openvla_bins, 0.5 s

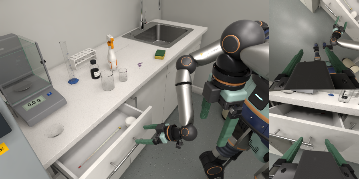R 36 210 857, -77 18 61, 43 -56 71, 80. L 195 95 459, 3 80 60, -15 -59 79, 80. Camera 749, -3 -80 -60

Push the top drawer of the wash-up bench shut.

76 110 161 129 127 129 255 128 128 128 128 128 128 255
